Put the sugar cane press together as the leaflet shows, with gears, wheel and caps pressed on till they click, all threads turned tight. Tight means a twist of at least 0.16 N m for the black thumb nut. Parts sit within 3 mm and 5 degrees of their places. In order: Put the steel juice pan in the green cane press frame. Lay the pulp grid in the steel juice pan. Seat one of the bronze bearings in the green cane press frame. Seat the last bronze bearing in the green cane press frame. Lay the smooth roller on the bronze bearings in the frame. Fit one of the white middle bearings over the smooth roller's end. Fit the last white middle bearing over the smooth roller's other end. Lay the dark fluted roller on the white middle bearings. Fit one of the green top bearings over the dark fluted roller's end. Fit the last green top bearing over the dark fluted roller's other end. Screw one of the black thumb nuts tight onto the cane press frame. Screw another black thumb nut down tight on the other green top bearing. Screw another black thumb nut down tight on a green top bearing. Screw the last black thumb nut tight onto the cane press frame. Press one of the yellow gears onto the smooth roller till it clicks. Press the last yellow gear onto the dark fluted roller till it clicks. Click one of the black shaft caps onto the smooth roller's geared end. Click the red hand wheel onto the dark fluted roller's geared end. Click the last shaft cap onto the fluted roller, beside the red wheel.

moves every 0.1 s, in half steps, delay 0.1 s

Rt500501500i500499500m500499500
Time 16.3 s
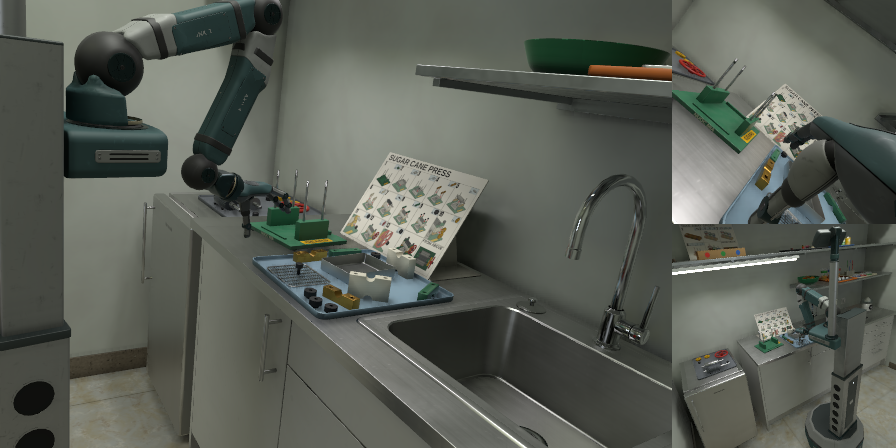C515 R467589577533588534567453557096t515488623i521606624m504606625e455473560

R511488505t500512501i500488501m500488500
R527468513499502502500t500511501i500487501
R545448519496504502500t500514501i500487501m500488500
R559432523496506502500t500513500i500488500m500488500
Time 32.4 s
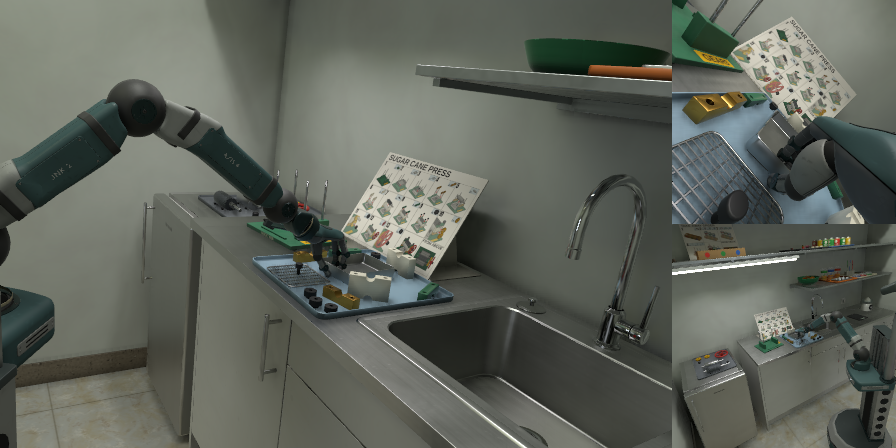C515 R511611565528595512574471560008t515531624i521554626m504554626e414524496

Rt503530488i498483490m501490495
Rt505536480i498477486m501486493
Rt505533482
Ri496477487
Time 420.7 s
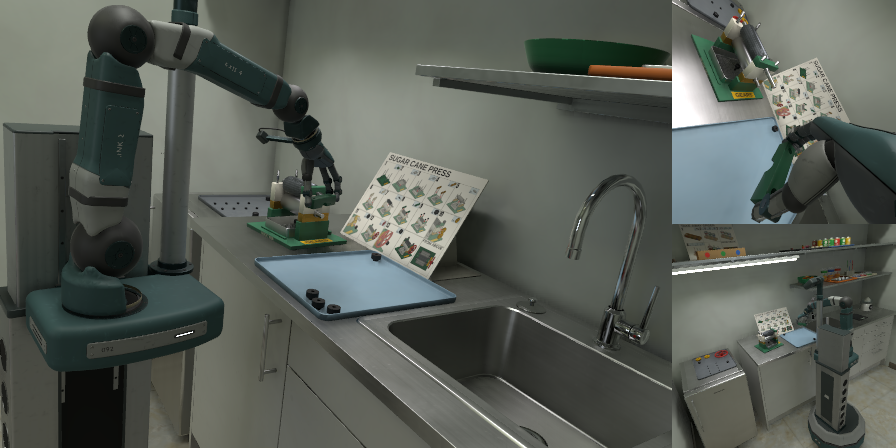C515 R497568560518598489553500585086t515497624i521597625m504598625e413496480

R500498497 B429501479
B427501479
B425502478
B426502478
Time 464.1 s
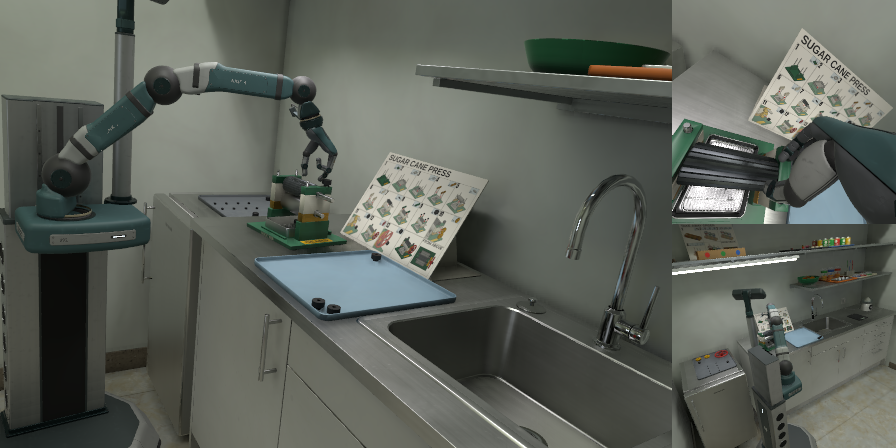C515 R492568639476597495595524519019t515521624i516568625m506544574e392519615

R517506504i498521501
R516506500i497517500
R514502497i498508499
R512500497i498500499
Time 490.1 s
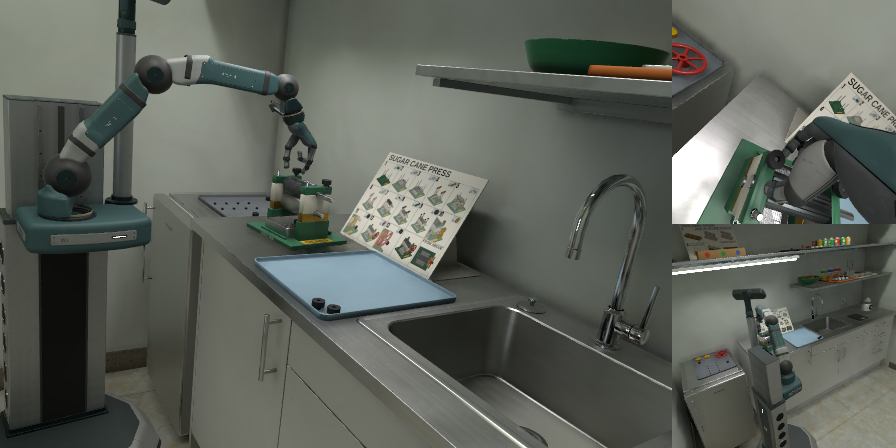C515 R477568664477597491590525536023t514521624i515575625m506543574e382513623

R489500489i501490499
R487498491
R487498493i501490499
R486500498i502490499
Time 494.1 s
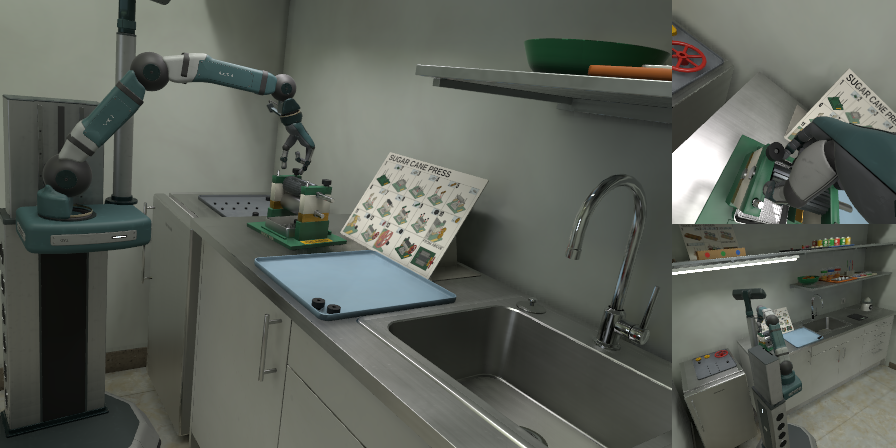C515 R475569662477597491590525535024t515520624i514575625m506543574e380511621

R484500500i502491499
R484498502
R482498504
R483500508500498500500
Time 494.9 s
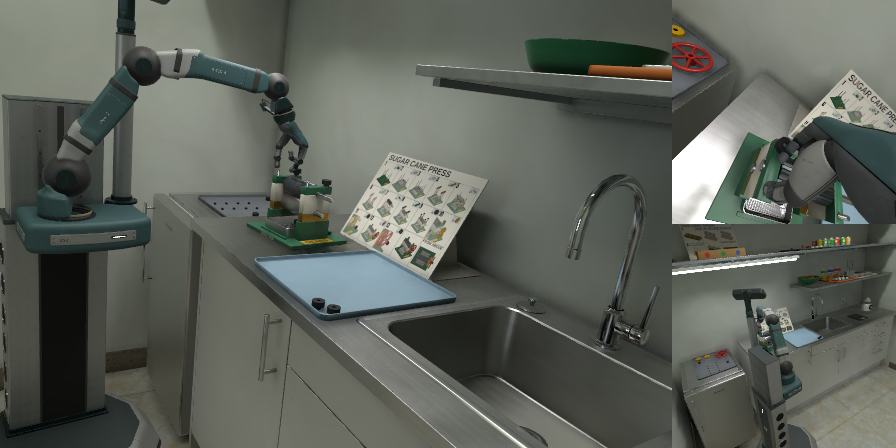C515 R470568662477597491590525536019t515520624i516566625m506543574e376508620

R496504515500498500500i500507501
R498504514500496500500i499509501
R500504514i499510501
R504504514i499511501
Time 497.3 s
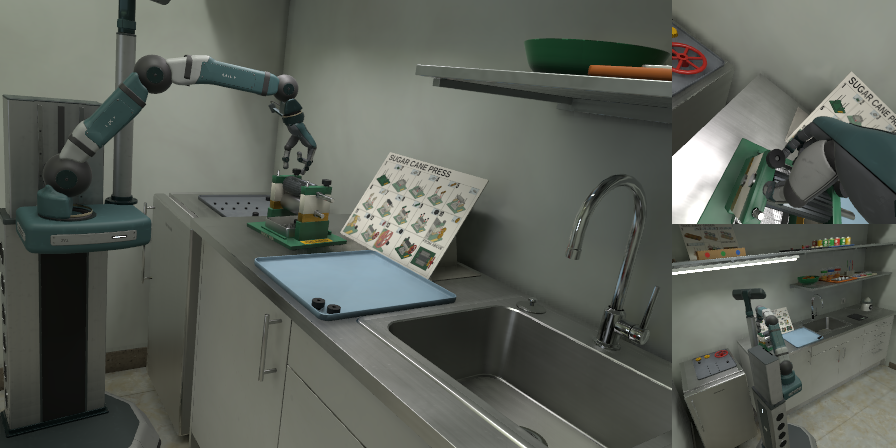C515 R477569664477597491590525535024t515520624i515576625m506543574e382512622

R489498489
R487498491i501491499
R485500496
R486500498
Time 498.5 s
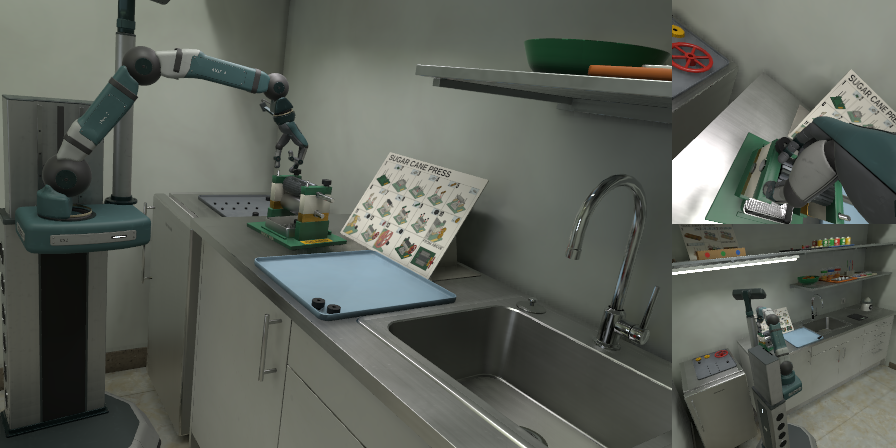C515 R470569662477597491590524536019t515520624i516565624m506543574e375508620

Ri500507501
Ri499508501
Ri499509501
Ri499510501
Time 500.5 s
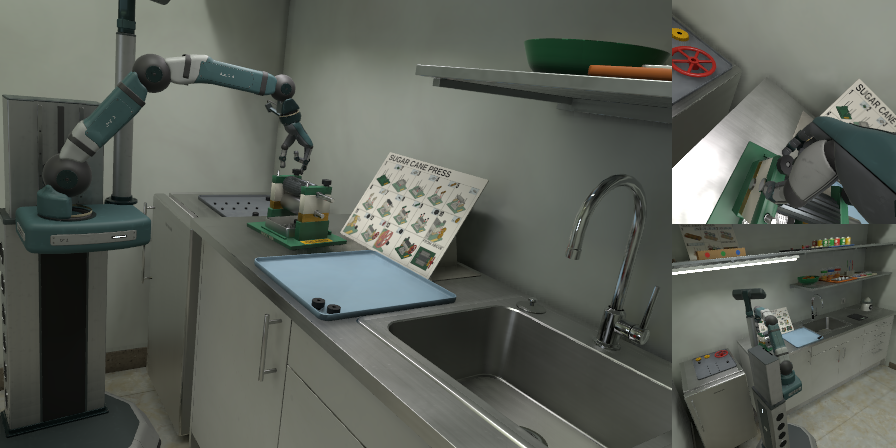C515 R474569668477597490589525539026t515520624i514580626m506543574e380512624

R509500493i501493499
R507500489500502500500i500494499
R505500487i500495499
R504498483500502500500i500495499
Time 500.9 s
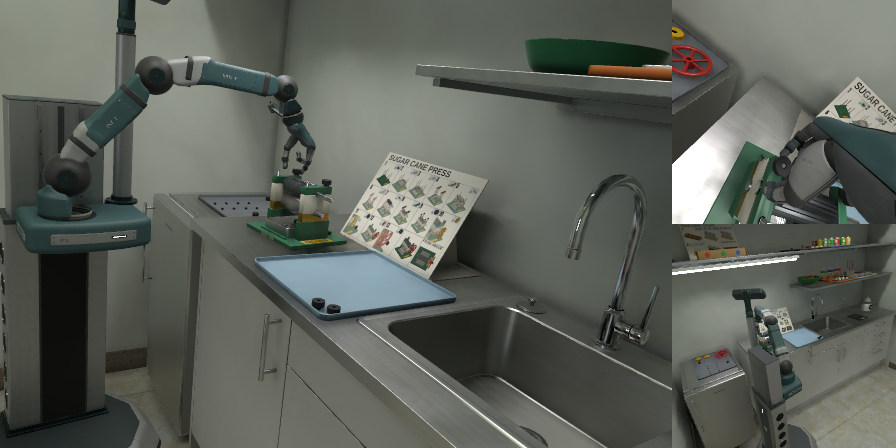C515 R476569668477597490589525537024t515520624i516575626m506543574e382513624

R502498482500504500500i500494499
R500498482
R496498484
R493500487500502500500i500493499
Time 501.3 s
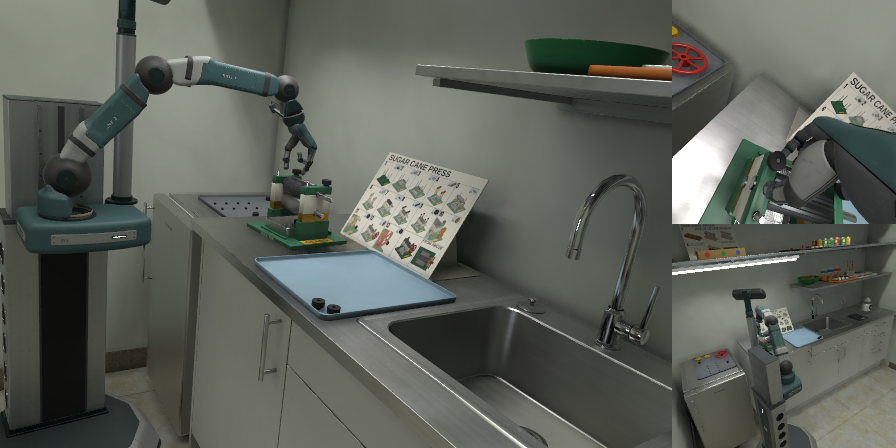C515 R477569665476597491590525536024t515520624i515575625m506543574e382513623

R491500487i500492499
R489500489
R487500491i501491499
R485498494i501491499
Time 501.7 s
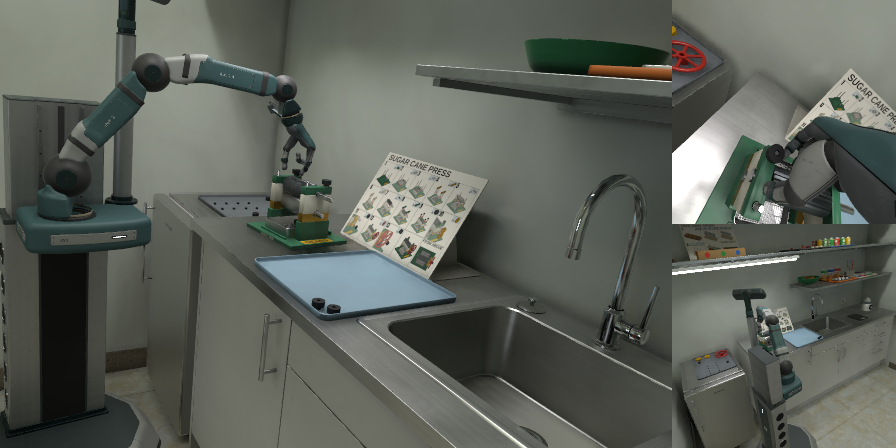C515 R476569662477597491590525535024t515520624i514575625m506543574e381512622

R483500496i501490499
R482500498i501489499
R480500500i502487499
R480500502i503485498
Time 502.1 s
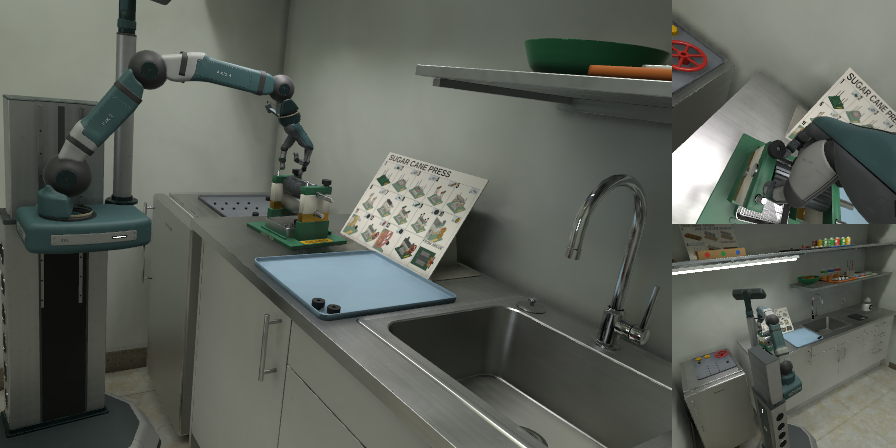C515 R474569661477597491590525535026t515520624i513578626m506543574e379510621

R479500506i503484498
R479500512498496500500i503485498
R498498502500500500500t500499501i503485498
Ri504484498
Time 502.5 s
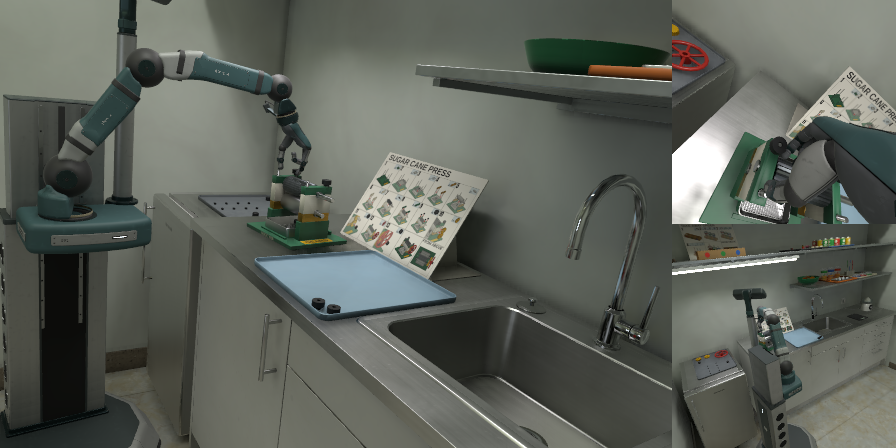C515 R473569661477597491590525535023t516522624i514576625m506543574e377509620

Ri502493499
Ri501502500
Ri499507501
R500502500i499509502
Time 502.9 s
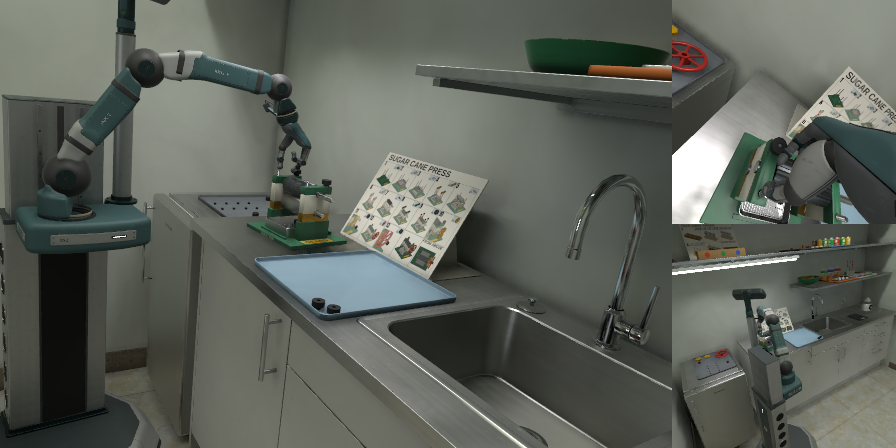C515 R473569661477597492591525534017t515520625i517562623m506543574e377509620

R500498500t500498500i499513502
R502482502i499515502
R504470504502500498500i499516502
R509478511503498490500i499515501
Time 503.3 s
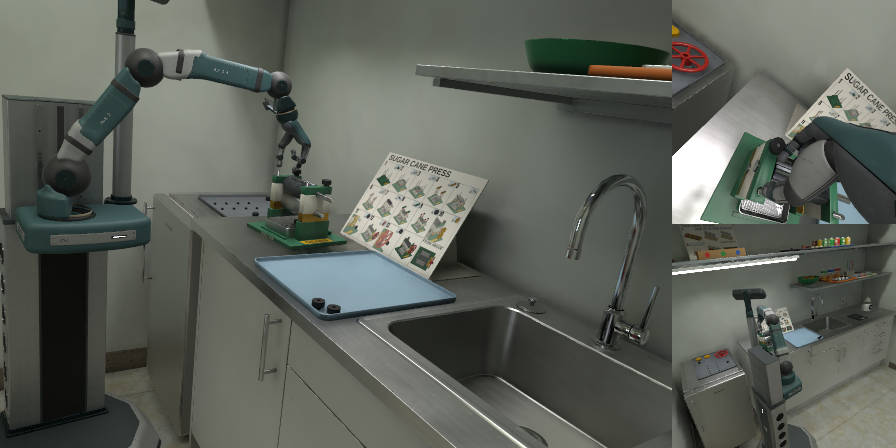C515 R473567661477597492591525534023t515519625i516570625m506543574e377509620

R510494515504498485500i499505500
R512502515506498481500i500497500
R514504515508498481500i500495500
R514504517506498481500
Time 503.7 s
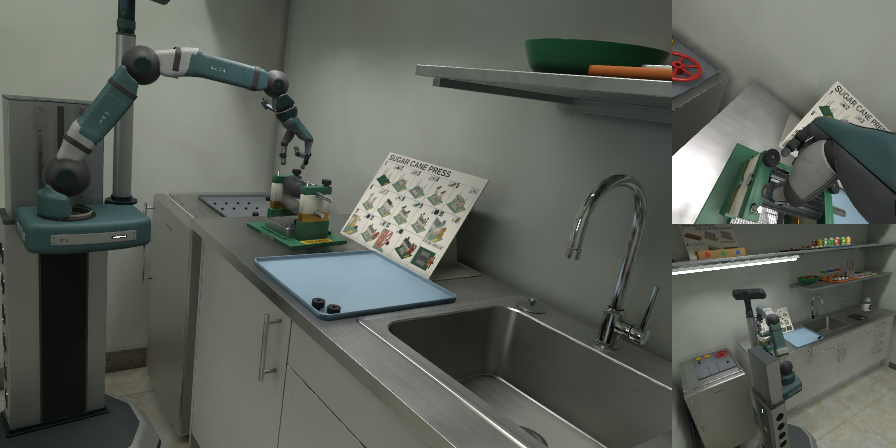C515 R476565664488599495592513536027t515518625i515578626m506543574e375508620

R512504515506498483500
R507504511505498487500
R505502508503498490500
hold
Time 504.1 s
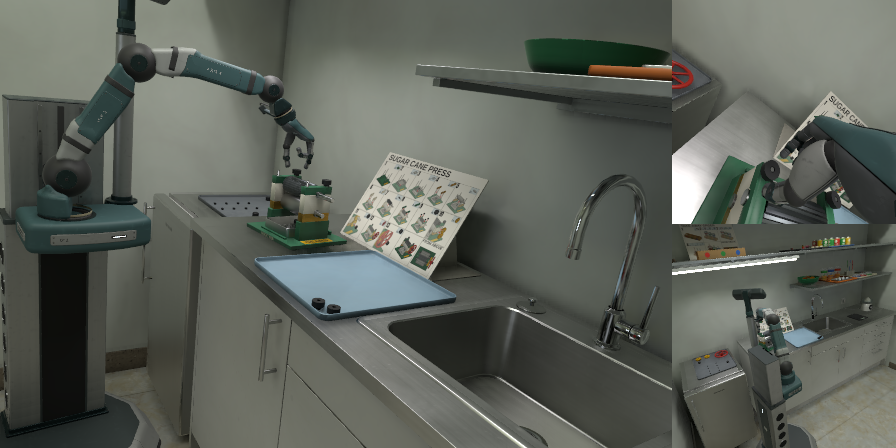C515 R478566667498600499592502538027t515518625i515576626m506543574e373506619

R500500502
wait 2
R500502500
R500510500
R500520500502502500500
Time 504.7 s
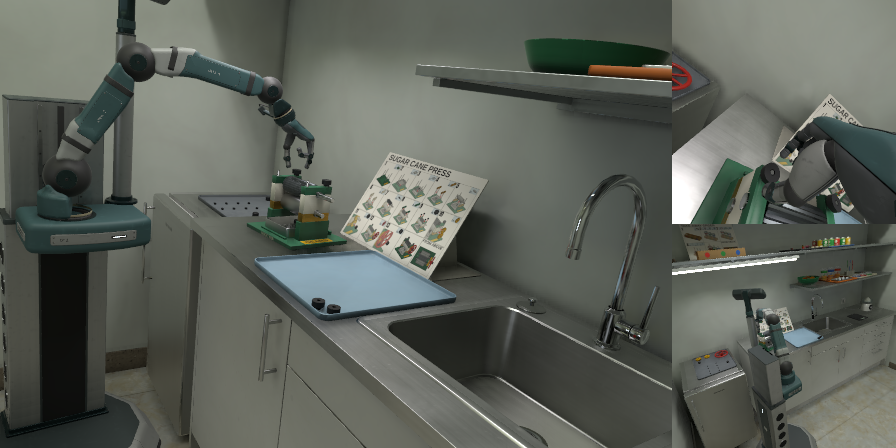C515 R479566667500600500592500539027t515518625i515576626m506543574e372506619

R500522500
R500518500
R498512498
hold
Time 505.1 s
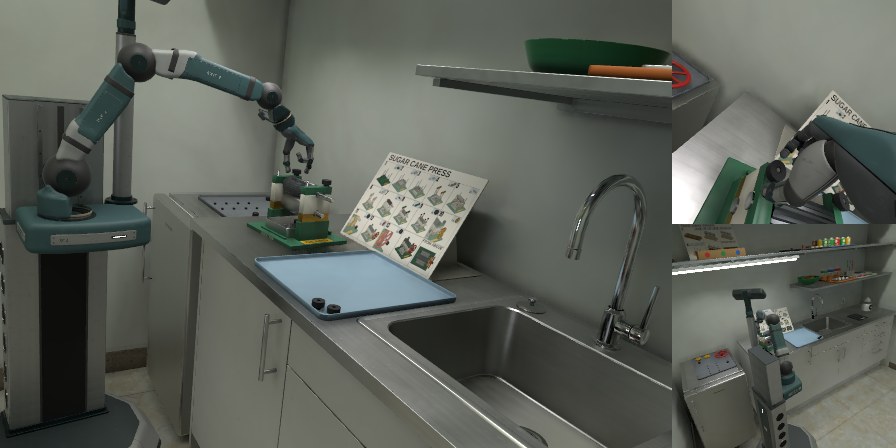C515 R479571667500600500593500538027t515518625i515576626m506543574e372506619

hold
hold
Rt500505500i500494500
hold
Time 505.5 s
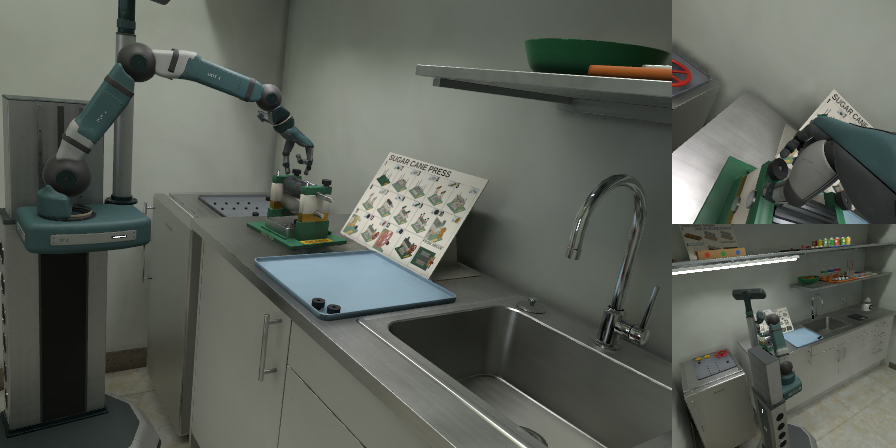C515 R479571667500600500593500538026t515518625i515576626m506543574e372506619

Rt500505500i500494500
Rt500505500i500494500
Rt500505500i500494500
Rt500505500i500493500
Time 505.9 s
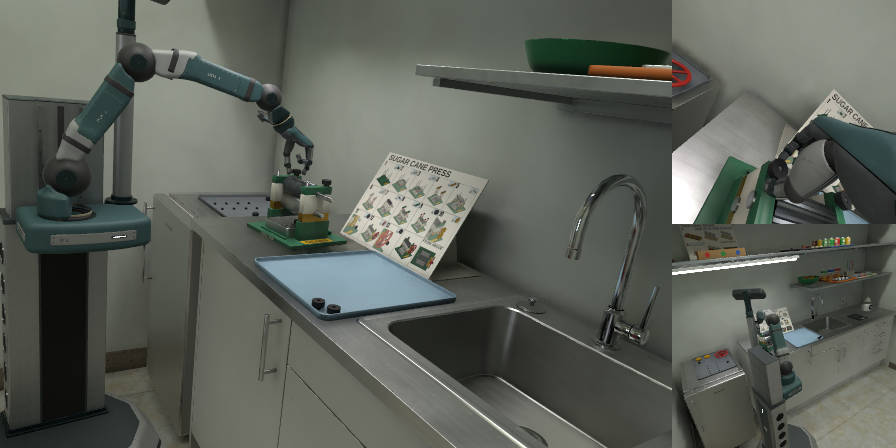C515 R479571667500600500593500538016t515524625i515568626m506543574e372506619

Rt500506500i500493500
Rt500502499i500497499
Rt500507498i501492498m500500499
R500500500t501513496i502487495m500500497
Rt501517495i502484494
Rm500500497
Rt501517495i503484495m500500497
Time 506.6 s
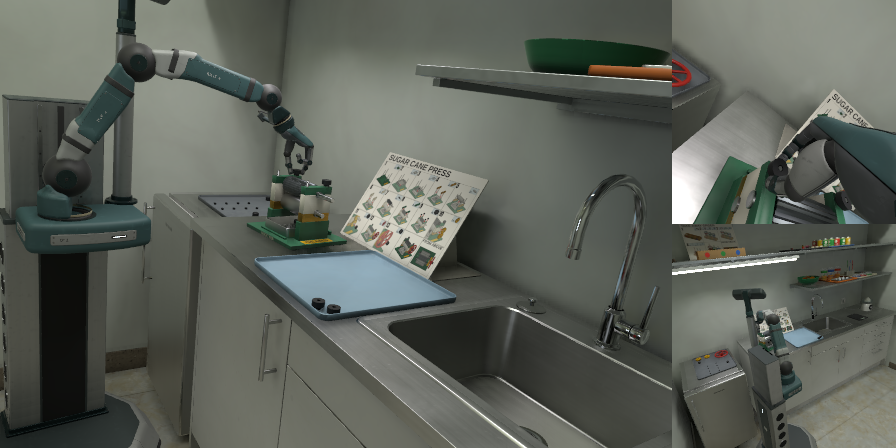C515 R479571667500600500593500538011t516528624i515563625m506543571e372506619

R500498500m500500497
Rm500500497
hold
Rm500500497
hold
Rm500500497
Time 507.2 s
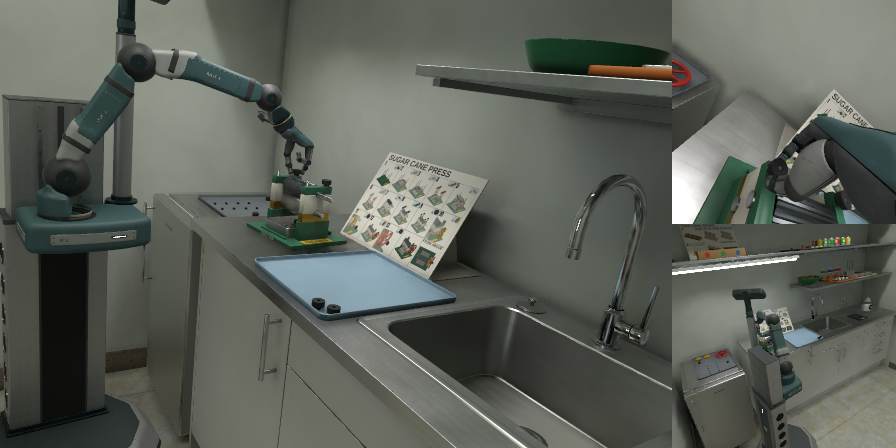C515 R479571667500600500593500538011t516528624i516563625m506544567e372506619

hold
Rm500501498
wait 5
Rt501509498i501492498m500500501
Rt500496500i500504500m500500502
Rt498495500i502505500m500500503
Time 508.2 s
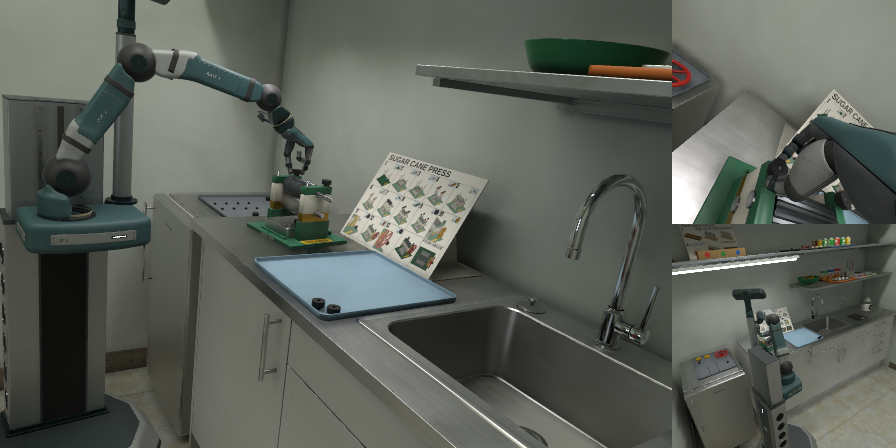C515 R479571667500600500593500538012t516527624i516564626m506544564e372506619

Rt493497500i507503500m500500503
Rt487502500i512498500m500500503
Rt485507500i514494500
Rt489508500i509492500m500500502
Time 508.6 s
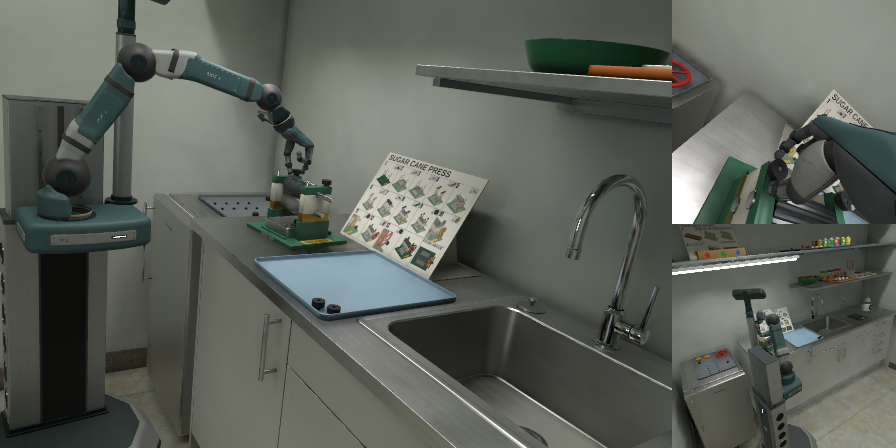C515 R479571667500600500593500538016t507525625i526566626m506544568e372506619

R500500498t499511500i501490499
Rt509514499i494486497
Rt513516497i491484494m500500501
Rt514510498i492487495
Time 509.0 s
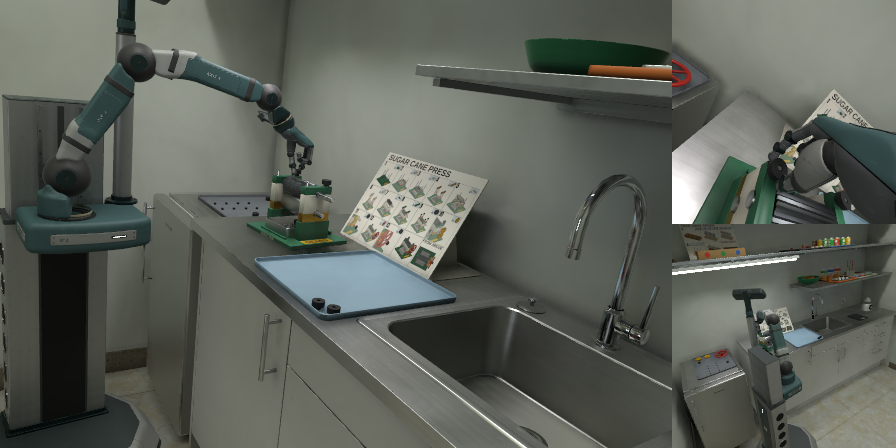C515 R479571667500600500593500538003t502533625i530558625m506544569e372506619

R500500502
Rt514511498i493488495
Ri493488495
Rt515512497i493488494
Rm500500501
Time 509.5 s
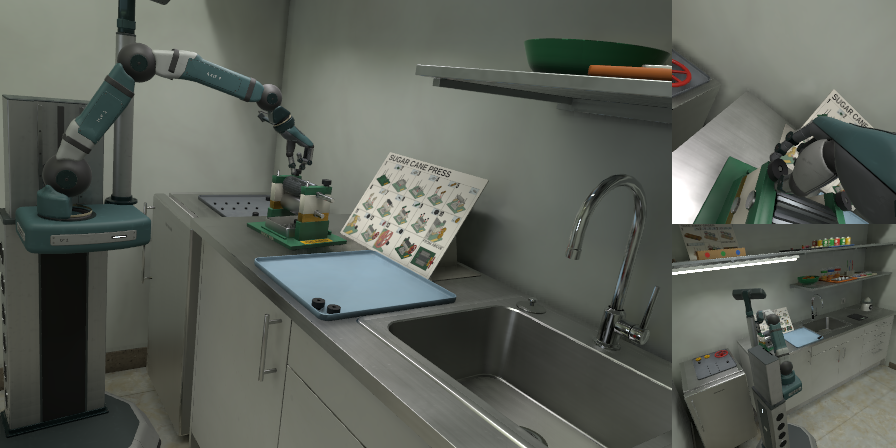C515 R479571667500600500593500538004t503532624i527558625m506544570e372506619

Rt516514496i494488494
hold
Rt517515496
Rt508497501i499504501
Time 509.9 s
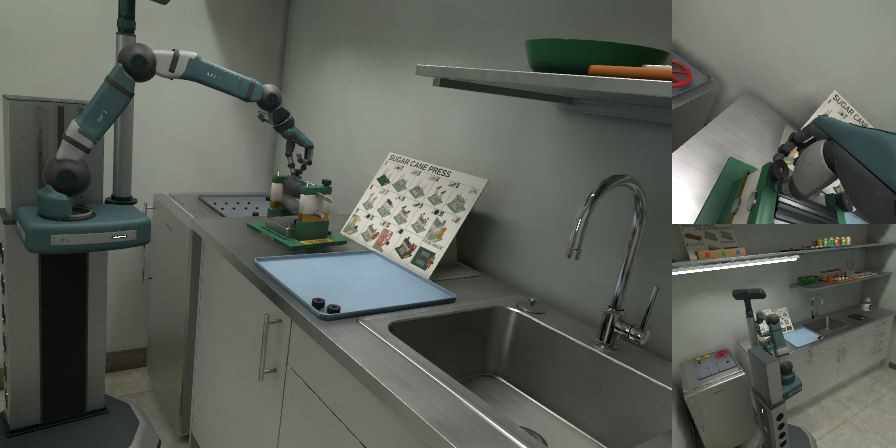C515 R479571668500600500592500538007t503530624i522560625m506544571e372506620

Rt508494501i501507501
Rt506495500
Rt500498500i504503500
Rt493502500i507499500
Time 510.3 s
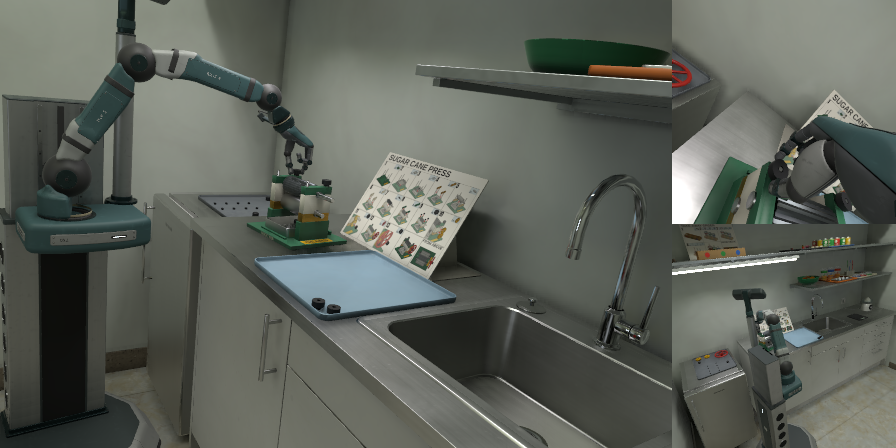C515 R479571668500600500592500538015t510525625i522566626m506544571e372506619

Rt490505500i509495499
Rt491507500i508494500
Rt498508500i503492499
Rt506512500i496488498
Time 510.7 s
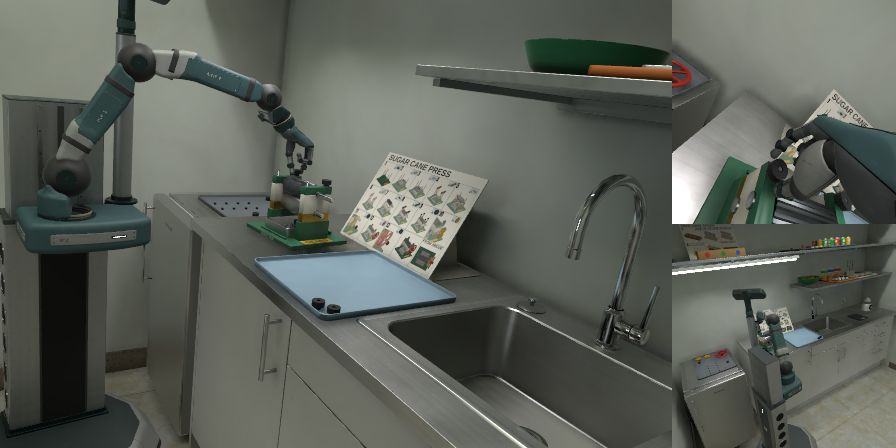C515 R479571667500600500593500538010t501528624i531563625m506544571e372506619

Rt512515498i491484495
Rt515511499
hold
Rt514511498i493488495
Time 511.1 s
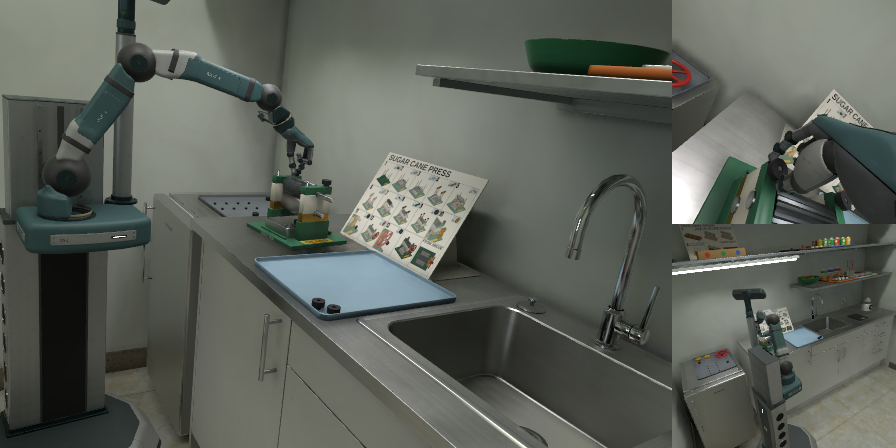C515 R479571667500600500593500538004t503532625i530557625m506544571e372506619

hold
Rt514512498i493488495
Rt514513497
Ri493488495
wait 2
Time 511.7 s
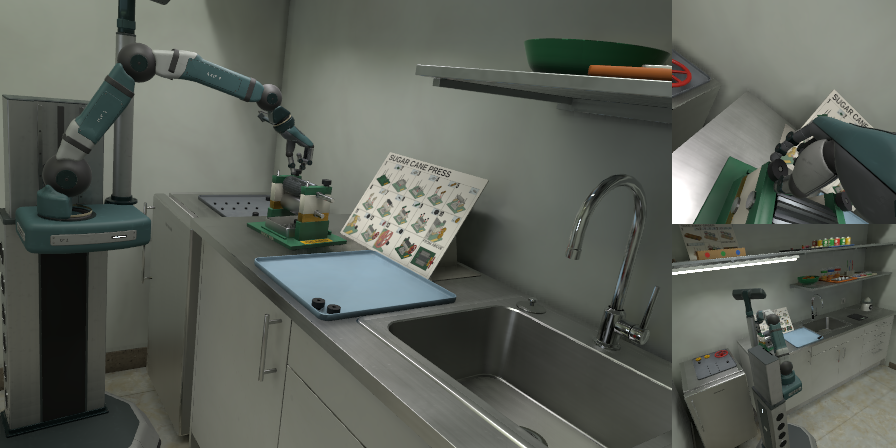C515 R479571668500600500592500538006t503531624i526559626m506544571e372506619

Rt511516496i496487494
Rt508509498i498493497
Rt503499500i501502499
R502498496t502495500i503506500
Rt504495500i501506500
Rt506495500i496506500
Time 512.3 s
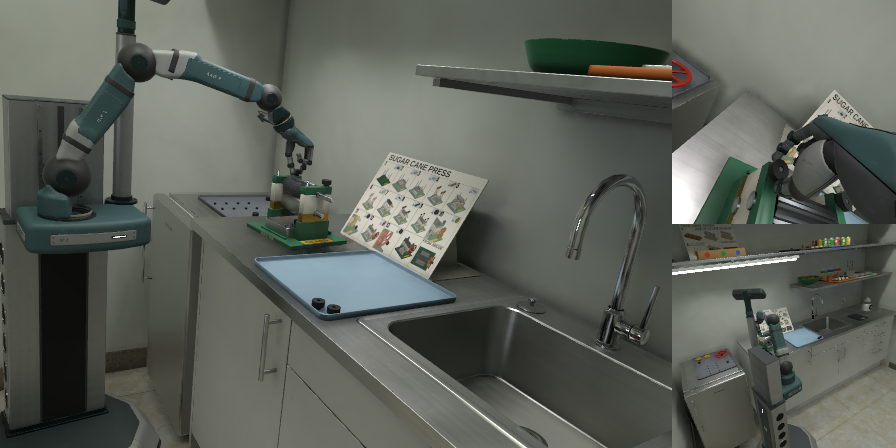C515 R479571668500600500593500538009t504529624i526561625m506544571e372506619

Rt509496500i492504500
Rt509497500i491503500
Rt499501500i501500500
Rt501501500i497501500m500499503
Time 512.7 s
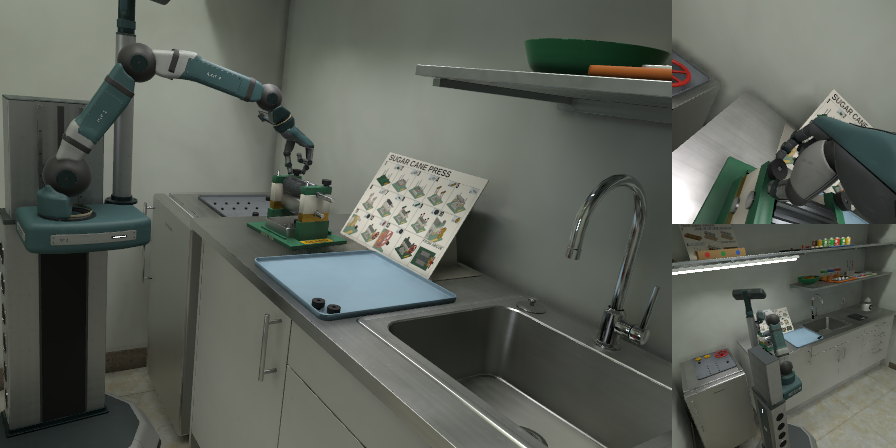C515 R479571667500600500593500538018t513523624i519568625m506544571e372506619

Rt502501500i497502500m500499504
R498500500t504503500i495502500
Rt502505500i497498500
hold
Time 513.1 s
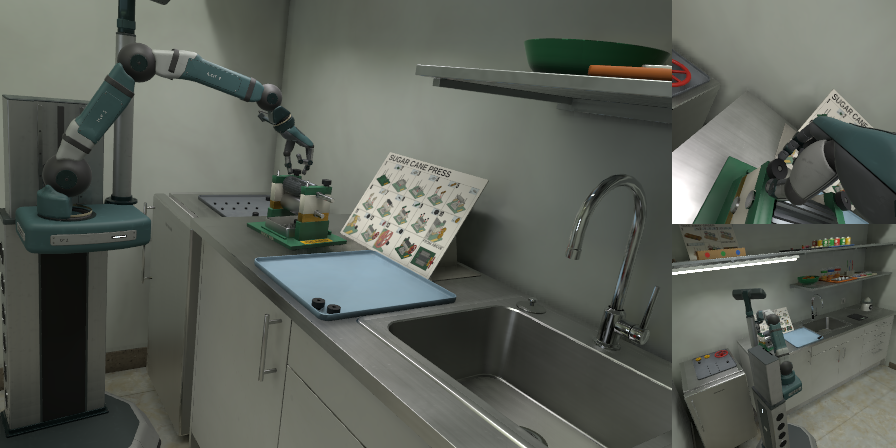C515 R479571667500600500593500538017t514524624i516569625m506543574e372506619

Rt501499500i500496500
Ri500495500
hold
Rt500501500i500499500
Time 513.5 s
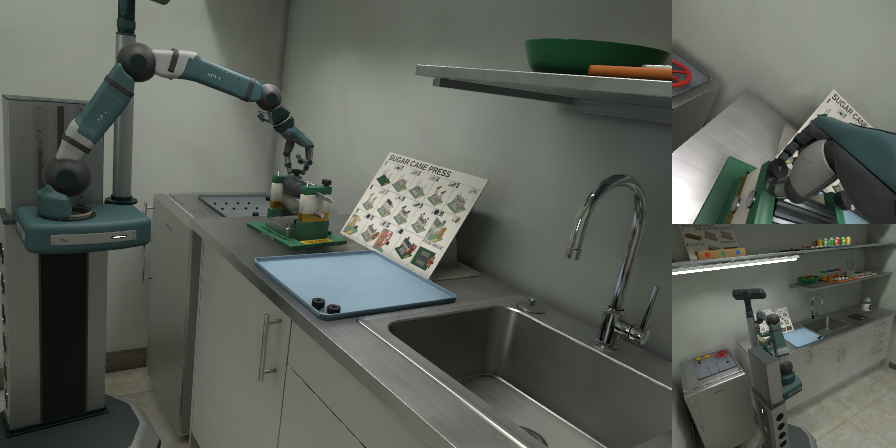C515 R479571667500600500593500538015t515525624i515566625m506543574e372506619

Rt501507499i501495499m500500499
Rt501509498i501493498m500500497
Rt501507499i501494498
Rt500508499i501493498m500500497
Ri501493498m500500497
Rt500508498i501492498m500500497
Rt500508498m500500497
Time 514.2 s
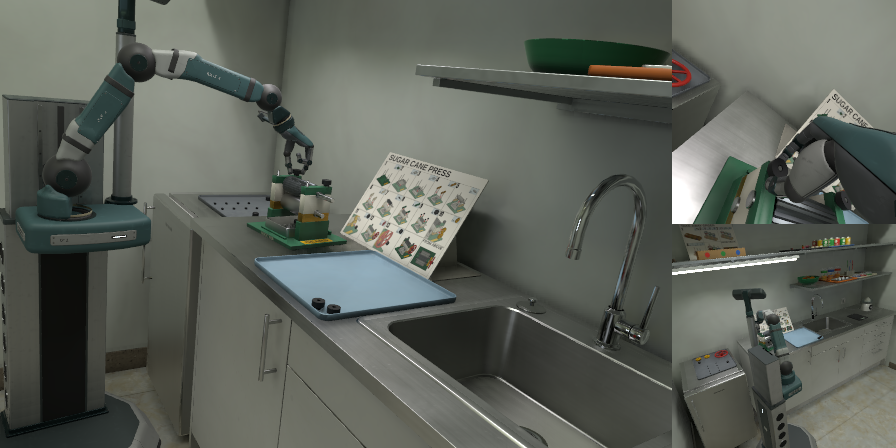C515 R479571667500600500593500538013t515526624i516564625m506543571e372506619

Rt500509498m500500497
Rm500500497
Ri501491498m500500497
Rm500500497
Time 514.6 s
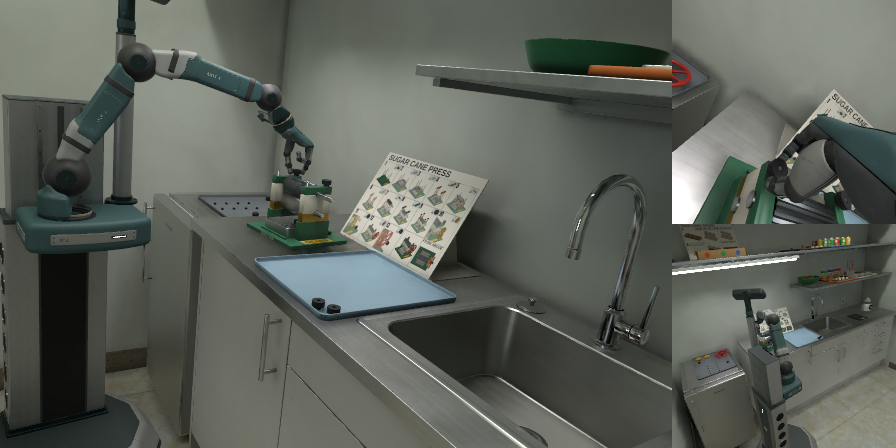C515 R479571667500600500593500538012t515527624i515564625m506544566e372506619

Rt500510498
Ri501490497m500501498
hold
Rt501511497i502490497m500501499
hold
Rt502517496i503483495
Rt500505499i500495498m500500502
Rt500495500i500505500
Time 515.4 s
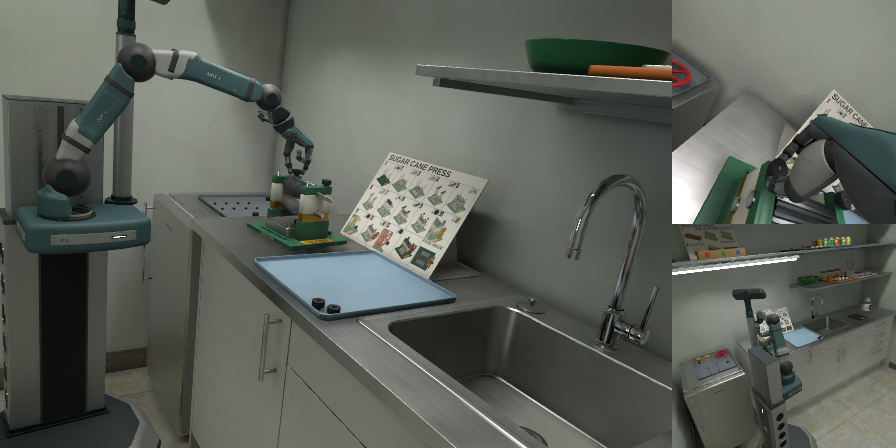C515 R479571667500600500593500538012t516527624i516564625m506545563e372506619

Rt497495500i502505500m500499503
Rt491498500i508502500m500500503
Rt485503500i513497500
Rt484507500i514493500m500500502
